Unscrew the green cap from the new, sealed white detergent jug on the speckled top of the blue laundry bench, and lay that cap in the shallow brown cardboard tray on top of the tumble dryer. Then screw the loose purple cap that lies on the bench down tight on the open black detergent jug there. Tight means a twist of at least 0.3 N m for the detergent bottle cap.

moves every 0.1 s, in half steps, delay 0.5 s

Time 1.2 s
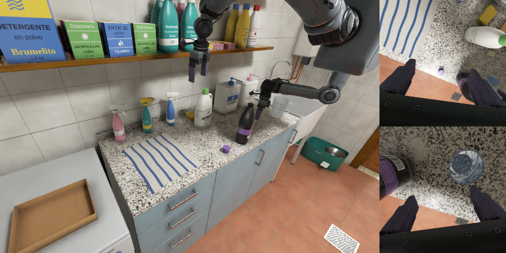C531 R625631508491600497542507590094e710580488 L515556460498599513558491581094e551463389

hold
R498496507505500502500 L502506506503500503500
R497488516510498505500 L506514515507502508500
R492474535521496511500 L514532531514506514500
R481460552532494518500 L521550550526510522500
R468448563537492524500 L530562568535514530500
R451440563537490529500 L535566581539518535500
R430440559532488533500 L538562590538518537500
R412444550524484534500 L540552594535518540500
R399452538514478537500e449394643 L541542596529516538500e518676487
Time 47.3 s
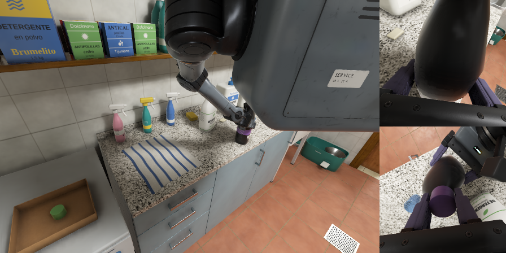C531 R597597478500600500404500470042e644501429 L595628475538556574589500454088e507541412

hold
hold
R500500500500500500500
hold
hold
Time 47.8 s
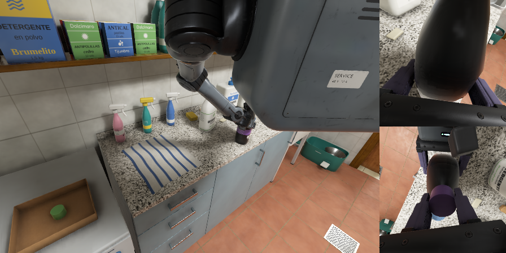C531 R597597478500600501403500523042e645503429 L595628475538556573589500454087e507541412

hold
R500500500500502500523 L500498500500498500510
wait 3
L498502499500498500500
R500500500500500500500
R500500500
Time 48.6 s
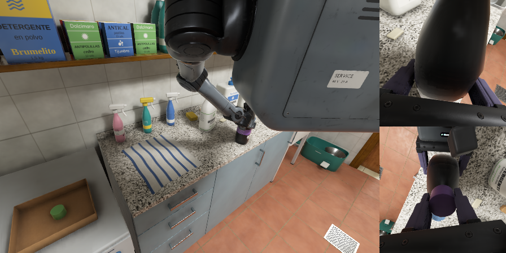C531 R597597478500600500403500523041e645503429 L595628475538556574589500454087e507541412

L500502500
L498500499
R500496497500504500500 L496498495
R500486497 L494492488
R500468497 L489482475
R501456496504500501500e520468499 L482472463
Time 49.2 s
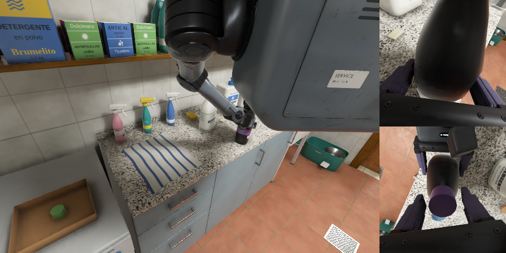C531 R597597478500600500403500524064e645503429 L595628475537556574589500455094e507541412

R503452490512496501500e539466493 L476464454
R507458480518494503500e558472484 L475462448e473486508
R508468471525492503500 L476464451e464472506
R509480467529490504500 L480472459
R507482466531488505500 L485480472
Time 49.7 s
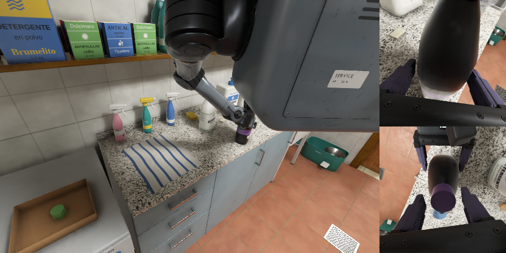C531 R597592478500600501403500525064e646502429 L593625471537556574589500455094e504540413

R509480467533488506500 L493486483
R509482467533490506500
R507482466531490505500
R508482469529490504500
R507484473525492503500e536498474
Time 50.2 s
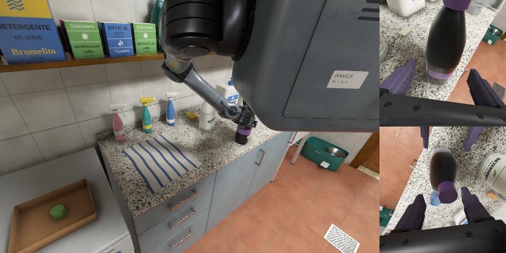C531 R598583471496597523402492517064e661495424 L587616459537556574589500455094e493534416

R504490481516494502500
R501494491509496501500
R501498496
hold
hold
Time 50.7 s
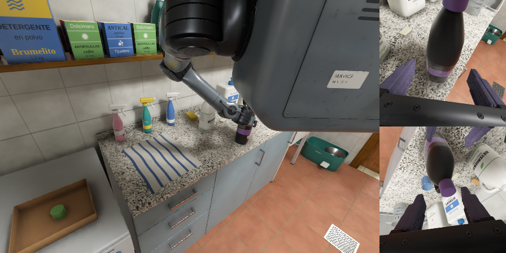C531 R601578462489586549401485504064e677496415 L586615457537556574589500455094e492533416

hold
hold
hold
hold
hold
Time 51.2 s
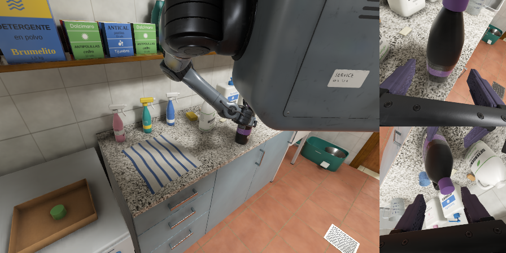C531 R601577460487583554401484501064e681496413 L586615457537556574589500455094e492532416

hold
hold
hold
hold
hold
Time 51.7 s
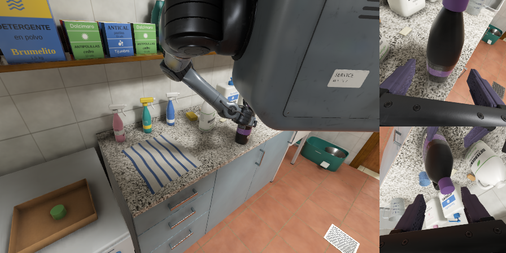C531 R601577460487583554401484501064e681496413 L586615457537556574589500455094e492532416

done
